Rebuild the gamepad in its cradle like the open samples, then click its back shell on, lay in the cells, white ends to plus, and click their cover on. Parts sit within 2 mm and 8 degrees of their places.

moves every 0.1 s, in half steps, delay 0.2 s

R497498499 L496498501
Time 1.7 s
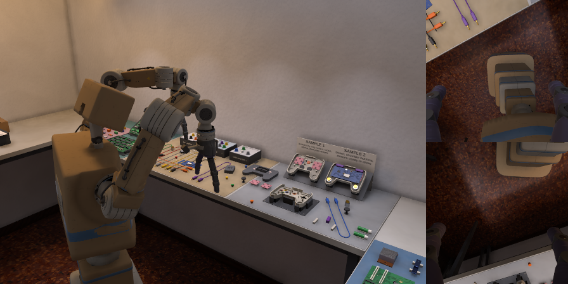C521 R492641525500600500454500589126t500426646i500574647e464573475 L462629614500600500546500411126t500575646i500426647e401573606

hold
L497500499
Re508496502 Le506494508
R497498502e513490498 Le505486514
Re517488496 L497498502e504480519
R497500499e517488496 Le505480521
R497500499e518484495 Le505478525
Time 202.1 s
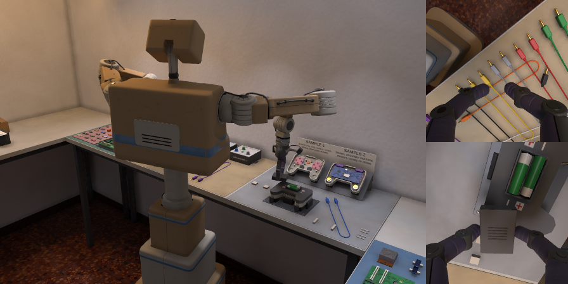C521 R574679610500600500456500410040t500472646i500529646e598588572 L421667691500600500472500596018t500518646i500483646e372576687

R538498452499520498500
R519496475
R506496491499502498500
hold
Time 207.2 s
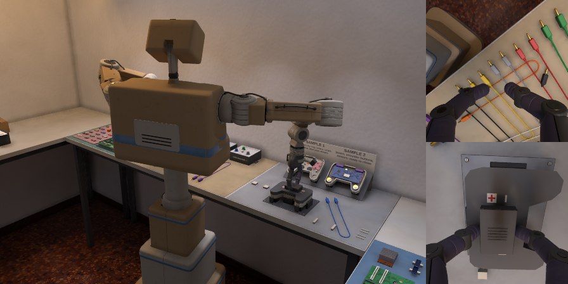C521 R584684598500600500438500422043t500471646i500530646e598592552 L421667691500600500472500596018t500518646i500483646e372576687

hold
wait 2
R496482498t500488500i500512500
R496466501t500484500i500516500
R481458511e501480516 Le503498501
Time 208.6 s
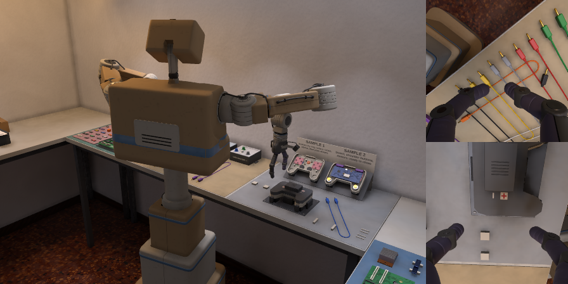C521 R567673611501600500438500422084t500449646i500550647e597582574 L421667691500600500472500596018t500518646i500483646e372576687

hold
hold
R500498500
hold
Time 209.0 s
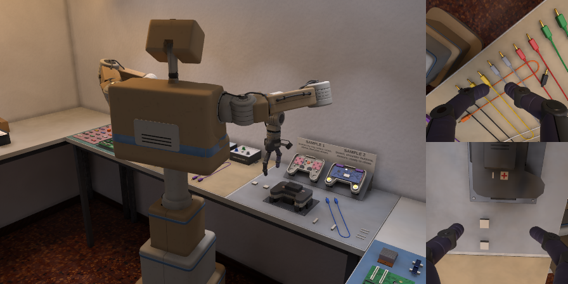C521 R562673615500600500438500422084t500449646i500550647e595581580 L421667691500600500472500596018t500518646i500483646e372576687

hold
hold
hold
hold
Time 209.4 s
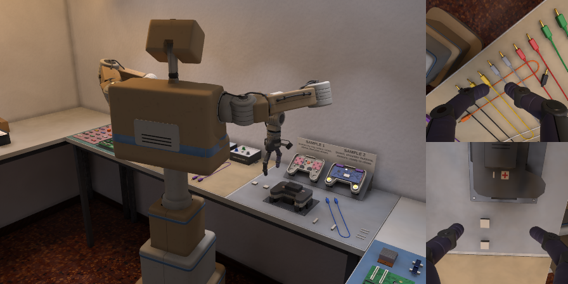C521 R562673615500600500438500422084t500449646i500550647e595582580 L421667691500600500472500596018t500518646i500483646e372576687

hold
hold
hold
hold
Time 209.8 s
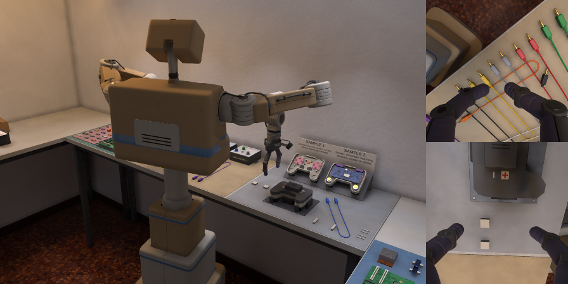C521 R562673615500600500438500422084t500449646i500550647e595582580 L421667691500600500472500596018t500518646i500483646e372576687

hold
hold
hold
hold
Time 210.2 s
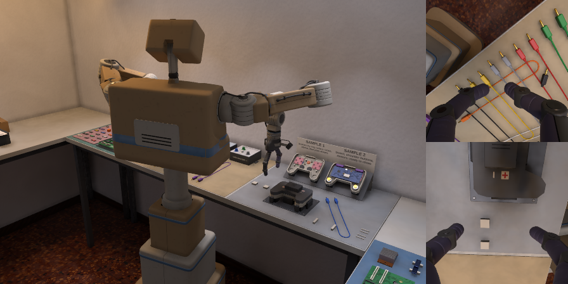C521 R562673615500600500438500422084t500449646i500550647e595582580 L421667691500600500472500596018t500518646i500483646e372576687

done
